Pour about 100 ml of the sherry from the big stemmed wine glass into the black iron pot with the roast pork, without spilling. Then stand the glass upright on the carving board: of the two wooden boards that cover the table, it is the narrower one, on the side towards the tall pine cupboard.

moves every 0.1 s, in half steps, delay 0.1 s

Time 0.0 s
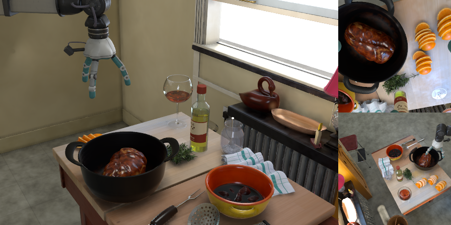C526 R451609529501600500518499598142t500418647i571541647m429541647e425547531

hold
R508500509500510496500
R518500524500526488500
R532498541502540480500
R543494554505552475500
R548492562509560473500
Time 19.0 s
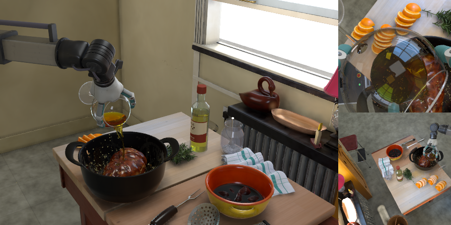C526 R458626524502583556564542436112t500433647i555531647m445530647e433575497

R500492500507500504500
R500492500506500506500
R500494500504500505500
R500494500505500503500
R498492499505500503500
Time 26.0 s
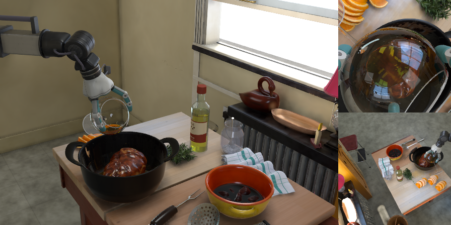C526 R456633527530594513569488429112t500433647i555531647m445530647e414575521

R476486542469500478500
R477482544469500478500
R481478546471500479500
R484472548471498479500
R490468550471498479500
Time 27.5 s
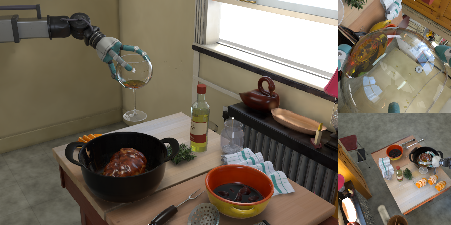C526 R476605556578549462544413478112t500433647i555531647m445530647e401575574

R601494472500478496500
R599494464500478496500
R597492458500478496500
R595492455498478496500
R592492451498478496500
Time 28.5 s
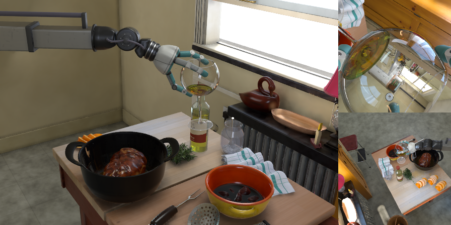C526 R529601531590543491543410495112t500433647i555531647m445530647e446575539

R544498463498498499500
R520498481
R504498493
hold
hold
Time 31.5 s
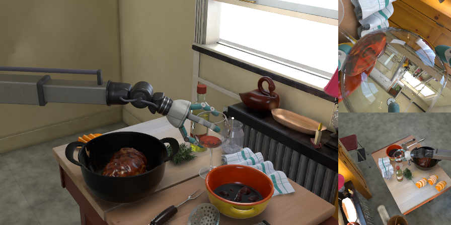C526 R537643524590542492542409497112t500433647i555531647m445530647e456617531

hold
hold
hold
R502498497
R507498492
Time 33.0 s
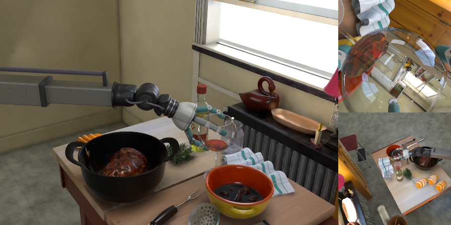C526 R542644520590544492543410495112t500433647i555531647m445530647e461617527

R507506495500502504500
R506506497
R506506497500500504500
R506506497
R508508498500500504500
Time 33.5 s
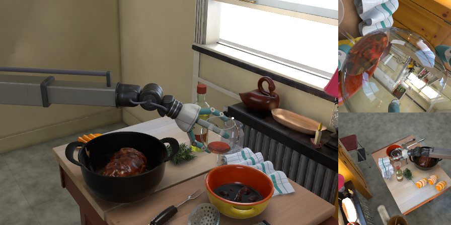C526 R544646519588547491546412495112t500433647i555531647m445530647e464617527

R505508498500500504500
R503504499501500503500
R498498499501500498500
hold
hold
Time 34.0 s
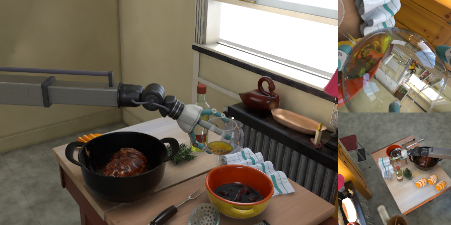C526 R544646519587548491548412495112t500434647i555531647m445531647e465617526

hold
hold
hold
hold
hold
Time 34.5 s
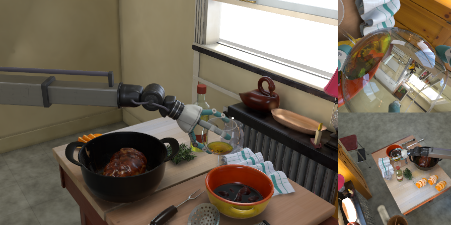C526 R544646519587548491547412495112t500434647i555531647m445531647e465617526

hold
hold
hold
hold
hold
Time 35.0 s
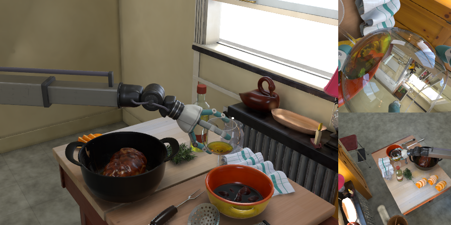C526 R544646519587548491547412495112t500434647i555531647m445531647e465617526

hold
hold
hold
hold
hold
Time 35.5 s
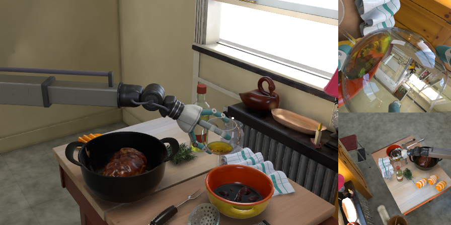C526 R544646519587548491547412495112t500434647i555531647m445531647e465617526

hold
hold
Rt500527499
Rt500521502i471484499m529484499
Rt500504503i491496504m509496504
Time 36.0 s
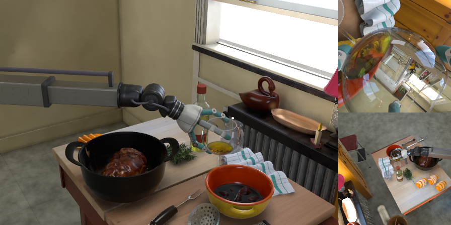C526 R544646519587548491547412495112t500434646i555531647m445531647e465617526

Rt500491502i511507502m489507502
Rt500487500i516510499m484510499
Rt500486498i517511496m483510496
R500500500i508505497m492505497
Ri502501499
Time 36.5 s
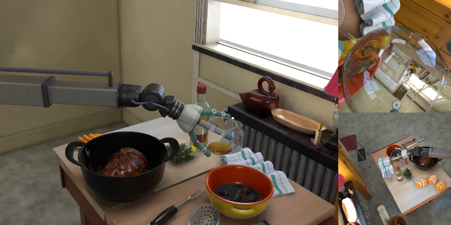C526 R544646519587548491547412495142t500420647i571541646m429541647e465617526

hold
hold
hold
R487494502499500497500
R469484506499500490500
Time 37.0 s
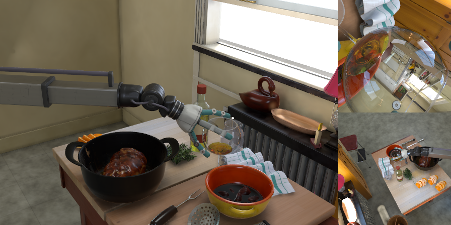C526 R544646519588548491547412495142t500418647i572541646m429541646e465617526

R454468513498500483500
R447456521497500477500
R446450527499500474500
R448448530499500474500
R448448530499500474500
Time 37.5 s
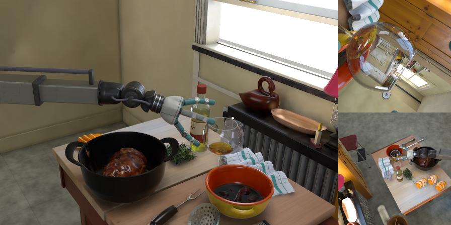C526 R531635524595530491530405496142t500418647i572541646m429541646e450617531

R447452529498500476500
R440458528498500478500
R434464527498500483500
R428474521498500487500
R425482515499500490500
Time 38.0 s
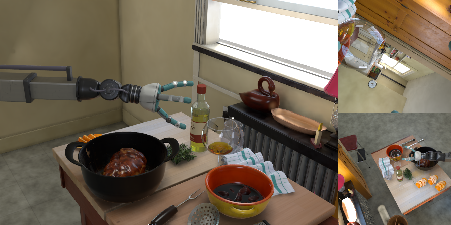C526 R515624532599511490511401498142t500418647i572541646m429541646e431617538

R435488509
R450494506
R471498502
hold
hold
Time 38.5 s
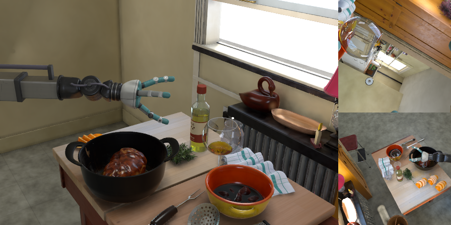C526 R501622534599508491508400499142t500418647i572541646m429541646e415617541

hold
R500500500
hold
hold
hold
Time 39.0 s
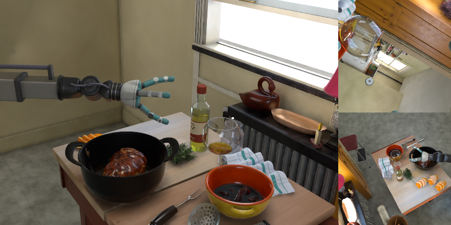C526 R502622534599508490508400499142t500418647i572541646m429541646e415617541

hold
hold
hold
hold
hold
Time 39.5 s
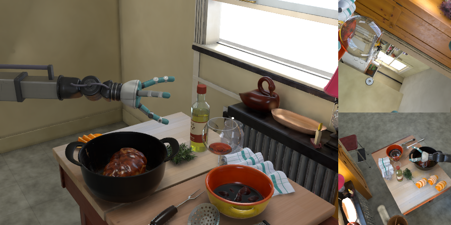C526 R502622534599508490508400499142t500418647i572541646m429541646e415617541

hold
hold
hold
hold
hold
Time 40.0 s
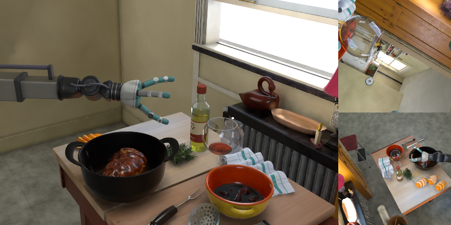C526 R502622534599508490508400499142t500418647i572541646m429541646e415617541

hold
hold
hold
hold
hold
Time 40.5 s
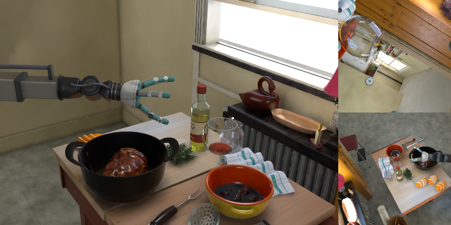C526 R502622534599508490508400499142t500418647i572541646m429541646e415617541

hold
hold
hold
hold
hold
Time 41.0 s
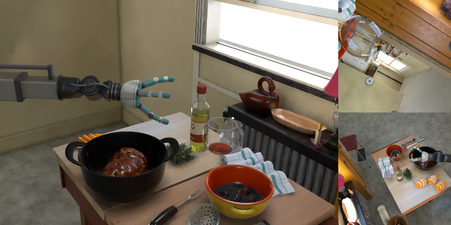C526 R502622534599508490508400499142t500418647i572541646m429541646e415617541

hold
hold
hold
hold
hold
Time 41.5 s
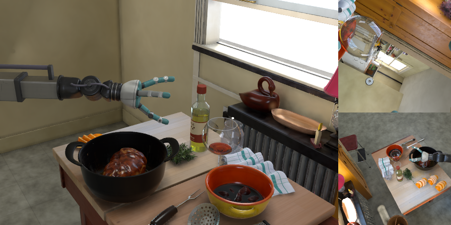C526 R502622534599508490508400499142t500418647i572541646m429541646e415617541

hold
hold
hold
hold
hold
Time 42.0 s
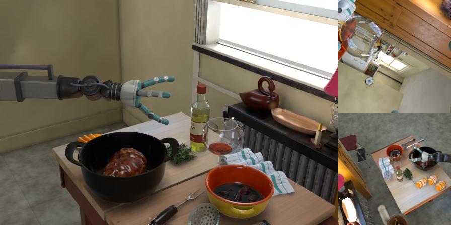C526 R502622534599508490508400499142t500418647i572541646m429541646e415617541

hold
hold
hold
hold
hold
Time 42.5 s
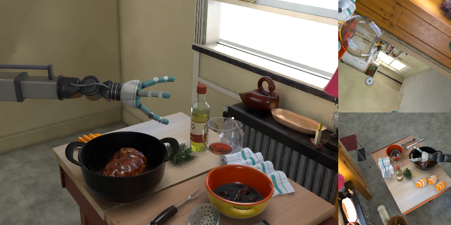C526 R502622534599508490508400499142t500418647i572541646m429541646e415617541

hold
hold
hold
hold
hold
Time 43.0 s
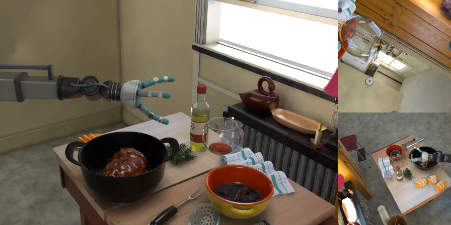C526 R502622534599508490508400499142t500418647i572541646m429541646e415617541

hold
hold
hold
hold
hold
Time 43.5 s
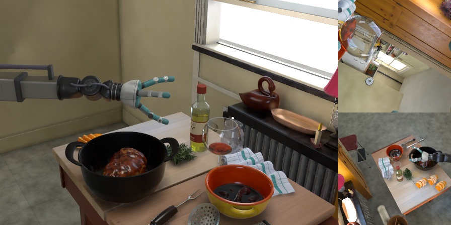C526 R502622534599508490508400499142t500418647i572541646m429541646e415617541

hold
hold
hold
hold
hold
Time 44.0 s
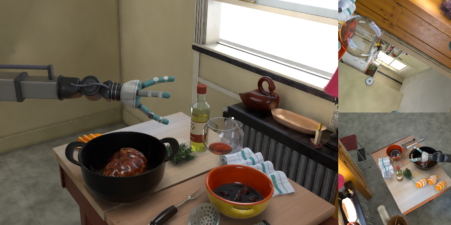C526 R502622534599508490508400499142t500418647i572541646m429541646e415617541

done
